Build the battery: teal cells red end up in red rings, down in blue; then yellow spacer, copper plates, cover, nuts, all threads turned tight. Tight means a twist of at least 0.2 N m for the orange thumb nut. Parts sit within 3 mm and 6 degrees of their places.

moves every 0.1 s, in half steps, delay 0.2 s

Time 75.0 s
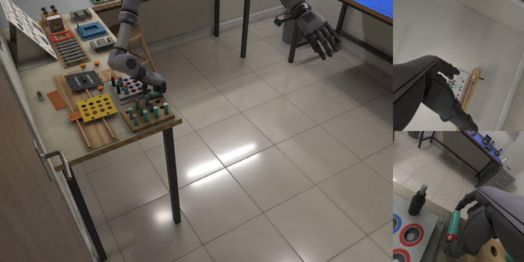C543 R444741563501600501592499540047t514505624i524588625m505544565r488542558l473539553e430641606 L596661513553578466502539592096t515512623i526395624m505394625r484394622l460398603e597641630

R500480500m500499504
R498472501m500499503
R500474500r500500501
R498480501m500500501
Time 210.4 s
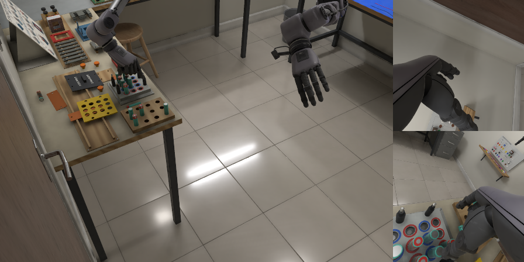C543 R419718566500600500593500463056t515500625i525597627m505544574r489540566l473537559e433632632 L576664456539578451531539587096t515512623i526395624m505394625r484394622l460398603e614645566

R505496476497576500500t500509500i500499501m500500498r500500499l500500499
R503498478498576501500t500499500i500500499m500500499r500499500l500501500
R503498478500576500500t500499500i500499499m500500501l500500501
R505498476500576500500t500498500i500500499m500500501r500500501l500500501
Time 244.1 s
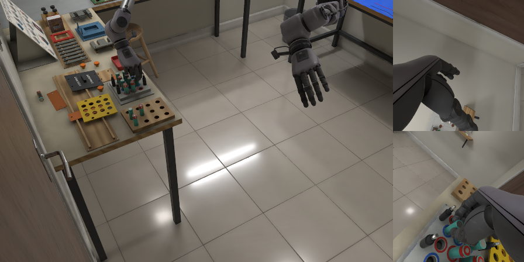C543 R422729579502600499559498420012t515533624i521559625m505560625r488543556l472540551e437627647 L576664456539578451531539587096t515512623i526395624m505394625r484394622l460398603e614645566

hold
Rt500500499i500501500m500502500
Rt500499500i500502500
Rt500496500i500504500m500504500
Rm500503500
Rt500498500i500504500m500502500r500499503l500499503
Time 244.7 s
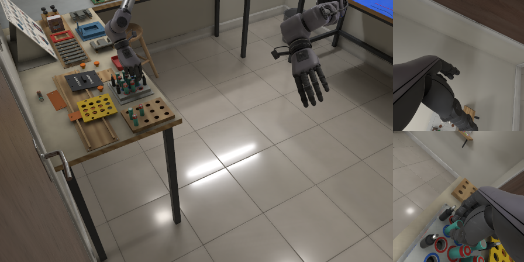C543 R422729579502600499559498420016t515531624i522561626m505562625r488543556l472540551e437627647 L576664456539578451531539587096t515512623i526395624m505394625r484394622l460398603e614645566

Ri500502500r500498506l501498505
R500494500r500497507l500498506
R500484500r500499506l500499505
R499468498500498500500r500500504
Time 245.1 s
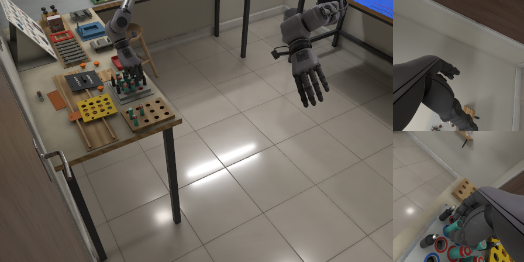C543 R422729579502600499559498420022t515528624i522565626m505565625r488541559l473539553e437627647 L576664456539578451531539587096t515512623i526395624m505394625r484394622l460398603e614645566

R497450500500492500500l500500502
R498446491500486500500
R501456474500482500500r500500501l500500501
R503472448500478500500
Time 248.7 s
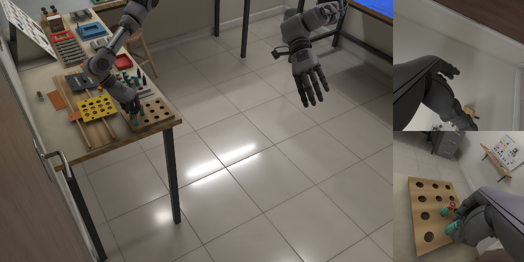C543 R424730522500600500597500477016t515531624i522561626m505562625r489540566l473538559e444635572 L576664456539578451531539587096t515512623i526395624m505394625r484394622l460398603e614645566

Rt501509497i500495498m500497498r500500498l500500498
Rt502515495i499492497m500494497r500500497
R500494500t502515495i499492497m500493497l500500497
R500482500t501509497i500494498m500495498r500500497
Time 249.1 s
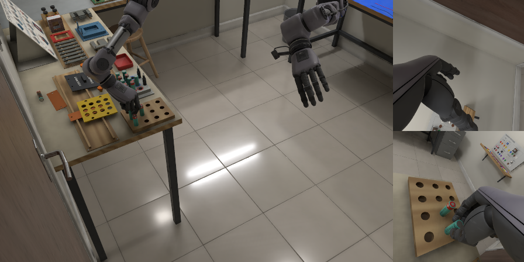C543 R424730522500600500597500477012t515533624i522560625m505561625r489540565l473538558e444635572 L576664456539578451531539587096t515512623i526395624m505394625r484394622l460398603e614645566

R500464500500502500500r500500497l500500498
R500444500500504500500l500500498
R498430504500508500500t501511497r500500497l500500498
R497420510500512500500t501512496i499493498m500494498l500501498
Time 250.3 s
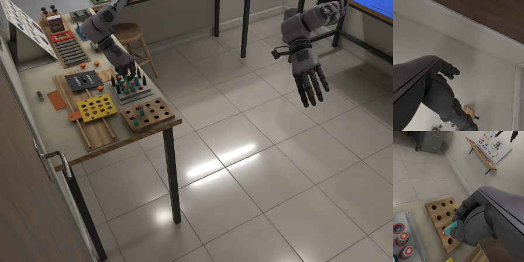C543 R420706549500600500589500455011t515534624i521559625m505560625r488542556l472539551e433635622 L576664456539578451531539587096t515512623i526395624m505394625r484394622l460398603e614645566

R483500608499516498500
R483500608500516500500
R484504599500516500500
R486512592500516500500
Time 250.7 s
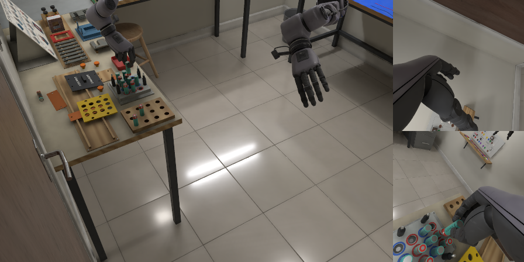C543 R417706573500600500583500444011t515534624i521559625m505560625r488542556l472539551e422615644 L575664456539578451531539587096t515512623i526395624m505394625r484394622l460398603e614644566

R488528574500516500500
R492548546500514497500
R500554520500510497500
R504544505500506500500
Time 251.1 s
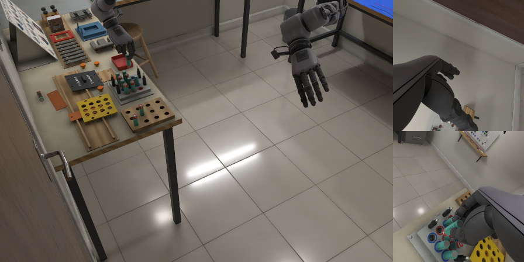C543 R414710591500600500576500434011t515534624i521559625m505560625r488542556l472539551e415599651 L575664456539578451531539587096t515512623i526395624m505394625r484394622l460398603e614645566

R500528500501504502500
hold
hold
hold
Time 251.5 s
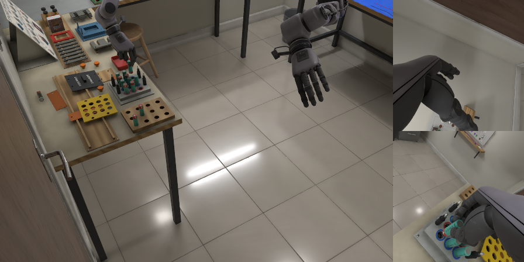C543 R414719592500600500572500431011t515534624i521559625m505560625r488542556l472539551e423610652 L576664456539578451531539587096t515512623i526395624m505394625r484394622l460398603e614645566

R500510503
R498522504497500500500
R500528503
R500528500499500498500
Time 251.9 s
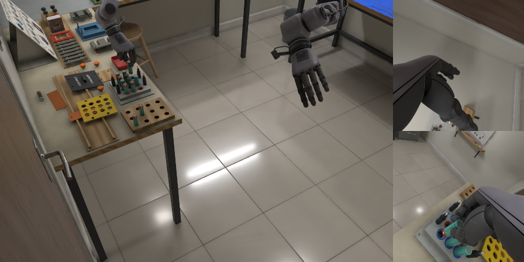C543 R414721593500600499572499431011t515534624i521559625m505560625r488542556l472539551e425612651 L576664456539578451531539587096t515512623i526395624m505394625r484394622l460398603e614645566

R500524500
R500518500
R498510501
hold
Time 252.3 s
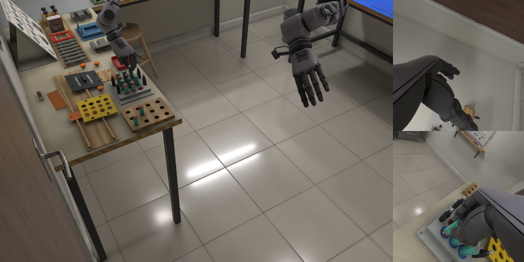C543 R414726593501600499572498431011t515534624i521559625m505560625r488542556l472539551e427617649 L576664456539578451531539587096t515512623i526395624m505394625r484394622l460398603e614645566

hold
hold
R500504500
R500510500
R500514500
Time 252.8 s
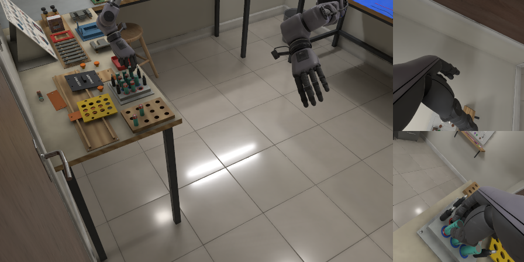C543 R414727593501600499572498431011t515534624i521559625m505560625r488542556l472539551e429619648 L576664456539578451531539587096t515512623i526395624m505394625r484394622l460398603e614645566

R500514500
R500508500
hold
hold
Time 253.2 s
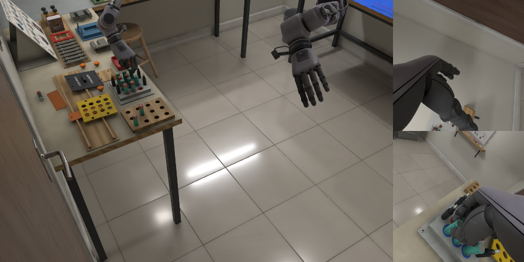C543 R414729593501600499572498431011t515534624i521559625m505560625r488542556l472539551e430621647 L576664456539578451531539587096t515512623i526395624m505394625r484394622l460398603e614645566

hold
Rt501507498i500496499m500496499
Rt500501500i500499500m500499500
Rt500499500i500501500m500501500
hold
R500502500t500499500i500501500m500501500
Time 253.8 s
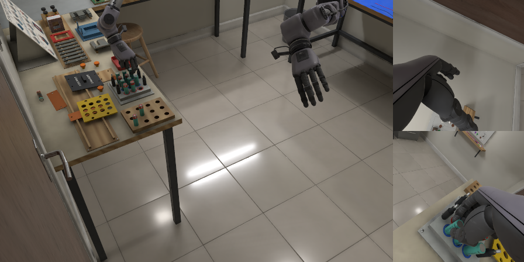C543 R414729593501600499572498431014t515532624i522560625m505561625r488542556l472539551e430621647 L576664456539578451531539587096t515512623i526395624m505394625r484394622l460398603e614645566

Ri500501500m500501500
Rt500498500i500502500m500502500
hold
Rt500499500
Ri500502500r500499504l500499503
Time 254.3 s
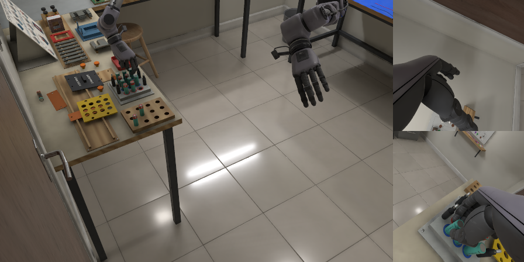C543 R414730593501600499572498431017t515531624i522562625m505563625r488542556l472539551e430621647 L576664456539578451531539587096t515512623i526395624m505394625r484394622l460398603e614645566

R500494500t500499500m500501500r500498506l500499505
R500482500i500502500r500498506
R498466501r500499506l500499505
R498450501
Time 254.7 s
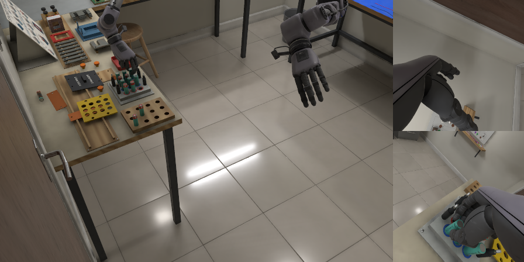C543 R414729593501600499572498431019t515530624i522564625m505564625r488541559l473538554e430621647 L576664456539578451531539587096t515512623i526395624m505394625r484394622l460398603e614645566

R503446490t501499500r500500503
R508454474l500500501
R517472450
R524486425
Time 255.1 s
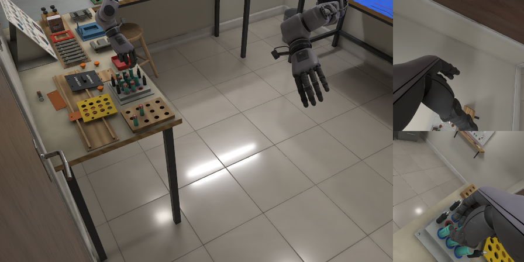C543 R414718591501600499572499431021t515529624i522565625m505564625r489540565l473537559e423610652 L575664456539578451531539587096t515512623i526395624m505394625r484394622l460398603e614645566

R529496409500500500500
R530500403
R530500403
R531500400
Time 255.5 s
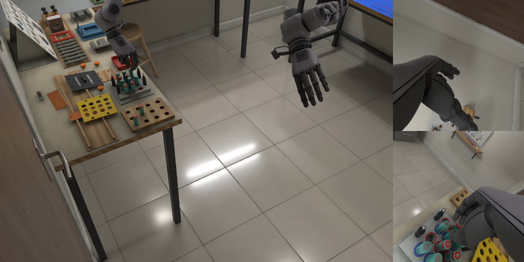C543 R420715575501600499572499431021t515529624i522565625m505564625r489540566l473538559e429621646 L576664456539578451531539587096t515512623i526395624m505394625r484394622l460398603e614645567

R530500403501500502500
R530500403
R530500403
R530500403
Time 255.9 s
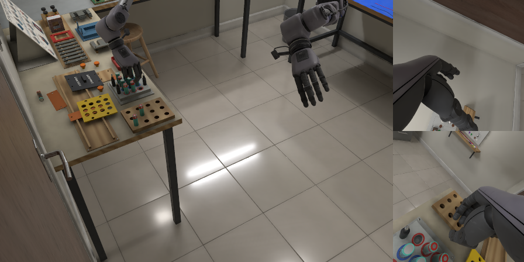C543 R426716553501600500572499431021t515529624i522565625m505564625r489540566l473538559e440636631 L576664456539578451531539587096t515512623i526395624m505394625r484394622l460398603e614645567

R527504413
R522510426
R516518451
R508522477
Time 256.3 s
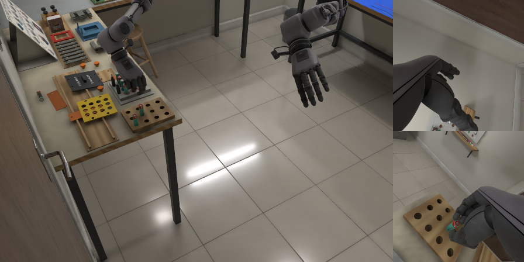C543 R432716535501600500572499431021t515529624i522565625m505565625r489540566l473538559e448643617 L576664456539578451531539587096t515512623i526395624m505394625r484394622l460398603e614645567

R502518493
R500508500
hold
hold
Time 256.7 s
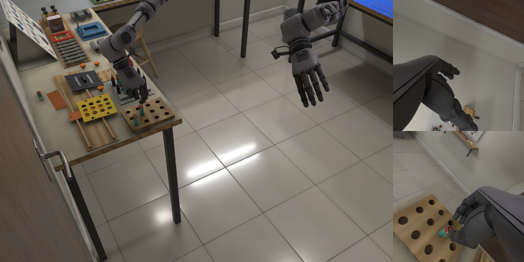C543 R434720528501600500572499431021t515529624i522565625m505565625r489540566l473538559e452646608 L576664456539578451531539587096t515512623i526395624m505394625r484394622l460398603e614645566

R500512500501500502500t500497500i500503500m500503500
R502524499
R503532498
R500532500
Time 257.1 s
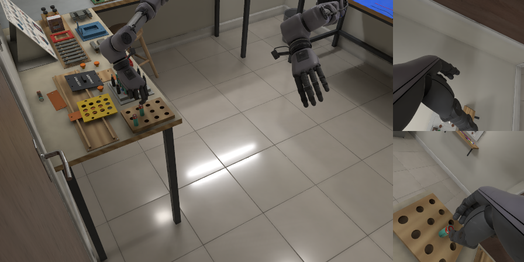C543 R434722528500600500572500431024t515527624i522566625m505566625r489540566l473538559e453646607 L575664456539578451531539587096t515512623i526395624m505394625r484394622l460398603e614645566

R499530498
R500524500
R500514500
hold
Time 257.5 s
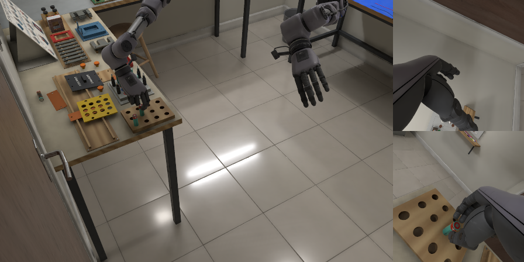C543 R434729528500600500572500431027t515526624i522568625m505567625r489540566l473538559e453646603 L576664456539578451531539587096t515512623i526395624m505394625r484394622l460398603e614645566

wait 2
Rt500501500i500499500m500499500
Rt500504500i500496500m500496500
hold
Ri500496500m500496500
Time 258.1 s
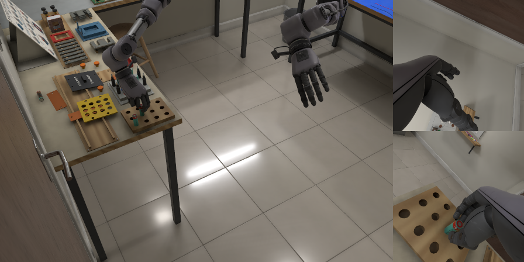C543 R434730528500600500572500431026t515526624i522567625m505567625r489540566l473538559e453646603 L576664456539578451531539587096t515512623i526395624m505394625r484394622l460398603e614645566

Rt500503500i500495500m500495500
hold
Rt500503500i500497500m500497500
Rt500501500
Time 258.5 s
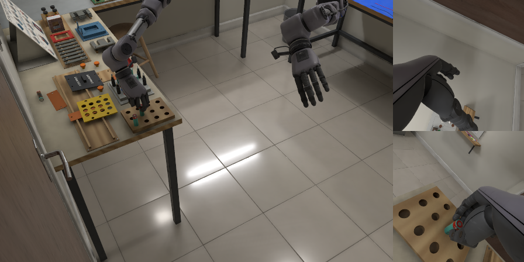C543 R434730528500600500572500431015t515531624i522561625m505561625r489540566l473538559e453646603 L576664456539578451531539587096t515512623i526395624m505394625r484394622l460398603e614645566

Rt500504499i500497499m500498499
Rt501511497i500494498m500495498r500500497l500500498
R500498500t501516495i499492497m500492496
R500488500r500500497l500500497
R500472500i499492497m500492496r500500497
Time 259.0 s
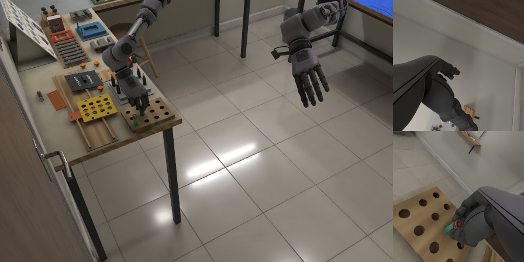C543 R434730528500600500572500431013t515532624i522559625m505560625r489540565l473538559e453646603 L576664456539578451531539587096t515512623i526395624m505394625r484394622l460398603e614645566

R500452500500496500500m500492497l500500498
R500436503500490500500r500500497l500500498
R498424507500484500500t502515495r500501497l500500498
R493420518500478500500
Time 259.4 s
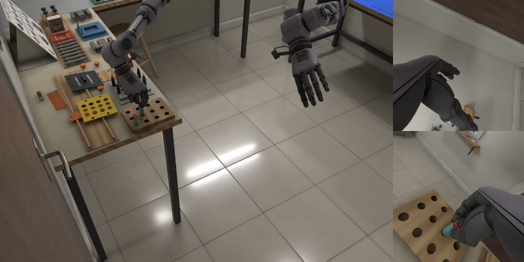C543 R434724528500600500573500432011t515533624i521559625m505559625r489540561l473538556e453646606 L576664456539578451531539587096t515512623i526395624m505394625r484394622l460398603e614645566

R486438545500476497500r500501498l500501498
R478462574500474497500
R473482597502474499500
R472496603500474500500r500501499l500501498
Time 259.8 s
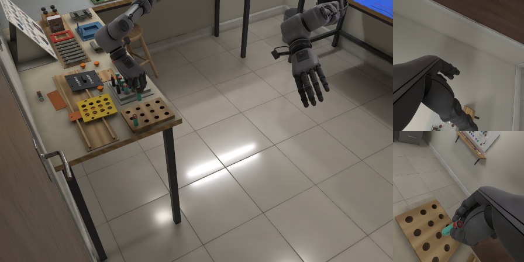C543 R432707535500600500584500446011t515533624i521559625m505559625r488541557l473538553e443641618 L576664456539578451531539587096t515512623i526395624m505394625r484394622l460398603e614645566

R470500604500476500500
R469500603502476499500
R467500604502476499500
R470502604500476500500
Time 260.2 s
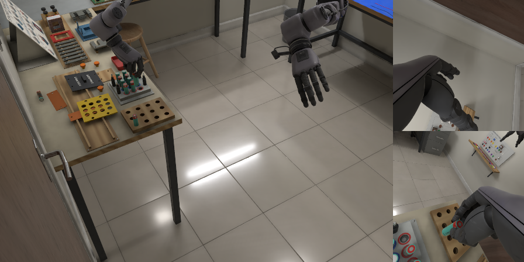C543 R426706558499600500593501462011t515533624i521559625m505559625r488542556l472539551e431629635 L576664456539578451531539587096t515512623i526395624m505394625r484394622l460398603e614645566

R473508597500476500500
R476518582502476499500
R482538556502478499500
R491554532500480500500
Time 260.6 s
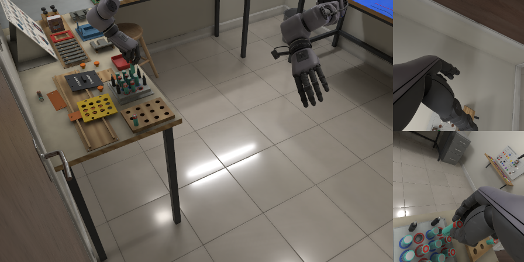C543 R420706577499600500598501478011t515533624i521559625m505559625r488542556l472539551e424618643 L575664456539578451531539587096t515512623i526395624m505394625r484394622l460398603e614645566

R500550510500486500500
R501536502500492500500
R500518500
hold
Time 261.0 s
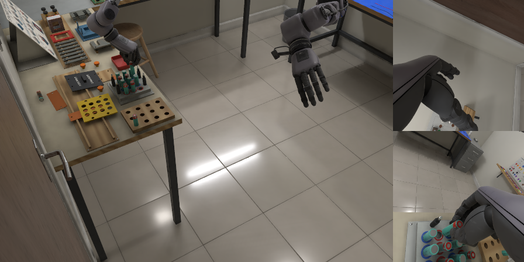C543 R418716586500600499600500492011t515533624i521559625m505559625r488542556l472539551e428623641 L576664456539578451531539587096t515512623i526395624m505394625r484394622l460398603e614645566

hold
hold
R499510498
R500522500
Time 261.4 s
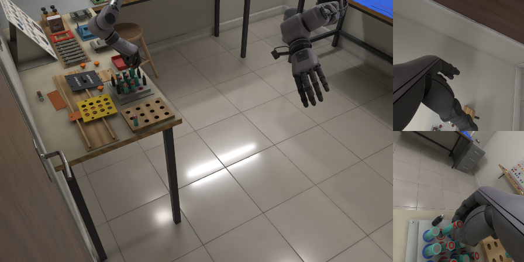C543 R418718586500600499600500493011t515533624i521559625m505559625r488542556l472539551e430626639 L576664456539578451531539587096t515512623i526395624m505394625r484394622l460398603e614645566

R502528499
R500528500
R500524500
R500518500
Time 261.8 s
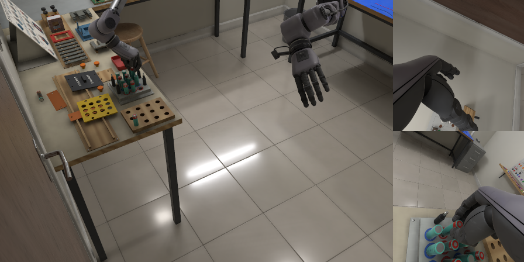C543 R418723586500600500600500493011t515533624i521559625m505559625r488542556l472539551e432629637 L576664456539578451531539587096t515512623i526395624m505394625r484394622l460398603e614645566

R500508500
R500502500
hold
hold
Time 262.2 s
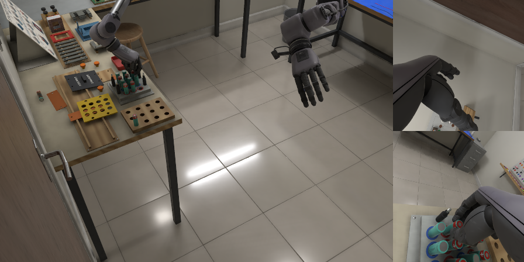C543 R418726585500600499600500493011t515533624i521559625m505559625r488542556l472539551e434631634 L576664456539578451531539587096t515512623i526395624m505394625r484394622l460398603e614645566

R500506500
R500512500
R500514500
R499512498
hold
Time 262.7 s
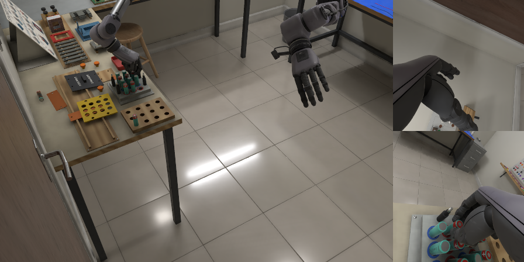C543 R418728586500600500600500493011t515533624i521559625m505559625r488542556l472539551e435633633 L576664456539578451531539587096t515512623i526395624m505394625r484394622l460398603e614645566

R500502500
hold
hold
Rt502511497i500495499m500494498r500501499l500501500
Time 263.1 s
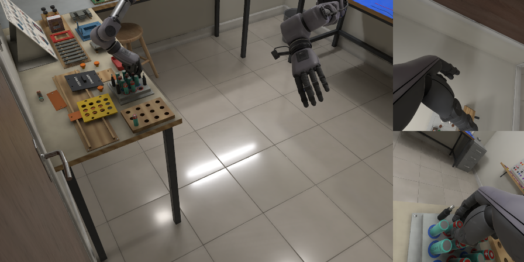C543 R418729585500600500600500493011t515533624i521559625m505559625r488542556l472539551e436633632 L576664456539578451531539587096t515512623i526395624m505394625r484394622l460398603e614645566

Rt501504499i500498499m500498499r500501500
Rt500499500i500501500m500501500r500499500l500499500
Rr500499501l500499500
Rt500499500i500501500m500501500
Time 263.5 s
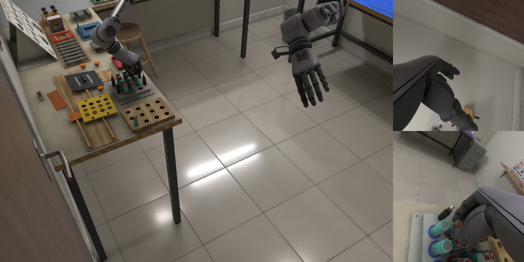C543 R418729586500600500600500493012t516533624i522559625m505559625r488543556l472540551e436633632 L576664456539578451531539587096t515512623i526395624m505394625r484394622l460398603e614645566

Ri500501500m500501500
Rt500498500i500502500m500502500
Rm500502500
hold
Ri500502500m500502500r500499503l500499503
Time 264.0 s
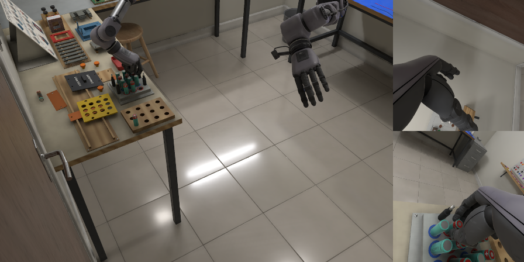C543 R418729586500600500600500493016t515531624i522561625m505561625r488542557l472539551e436633632 L576664456539578451531539587096t515512623i526395624m505394625r484394622l460398603e614645566

R500498500m500502500r500499505l500499505
R500488500i500502500r500499505l500500506
R500474500r500499506l500499505
R497454500500502500500
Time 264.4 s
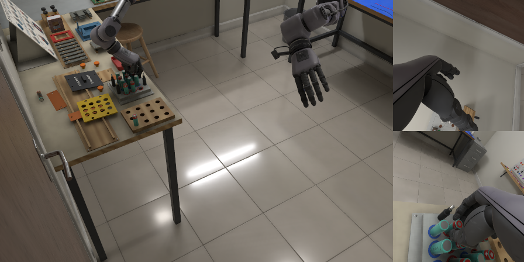C543 R418728585500600500600500493020t515530624i522564625m505564625r489541561l473538556e435633633 L576664456539578451531539587096t515512623i526395624m505394625r484394622l460398603e614645566

R499442496500504500500r500500503l500499502
R505450476502506499500l500500501
R510466450502510499500
R514484422499512498500
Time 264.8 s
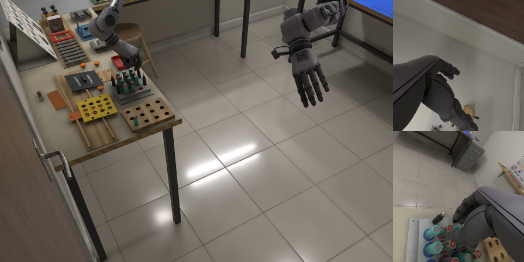C543 R418718584499600500600501491020t515530624i522565625m505565625r489540565l473537559e430626639 L575664457539578451531539587096t515512623i526395624m505394625r484394622l460398603e614645566

R516494404499512498500
R519500394500512500500
R519500391500512500500
R519500394500512500500
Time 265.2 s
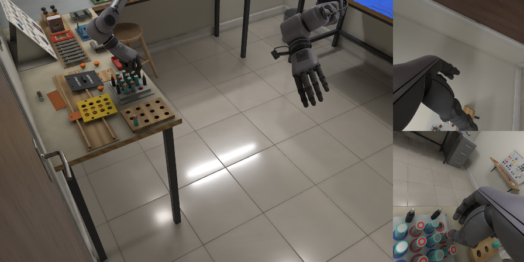C543 R421715567500600500599500483020t515530624i522565625m505565625r489540566l473537559e432631632 L575664456539578451531539587096t515512623i526395624m505394625r484394622l460398603e614645566

R516500394500512500500
R517500392500512503500
R517500392500512503500
R517500395500512500500
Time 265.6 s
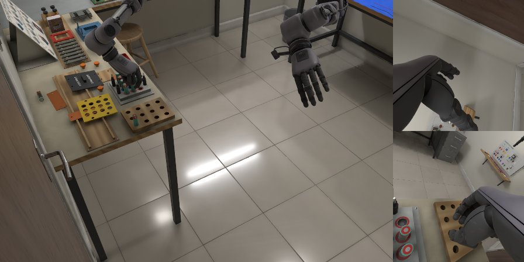C543 R425716541500600500596500473020t515530624i522565625m505565625r489540566l473537559e442642607 L575664456539578451531539587096t515512623i526395624m505394625r484394622l460398603e614645567

R517500398500512500500
R517506408498512501500
R514514428498510501500
R506520458500508500500
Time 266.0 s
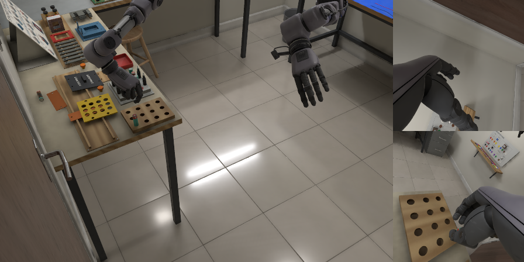C543 R429716519500600500593500464020t515530624i522565625m505565625r489540566l473537559e447642586 L576664456539578451531539587096t515512623i526395624m505394625r484394622l460398603e614645567

R501522482500506500500
R500516497
hold
hold
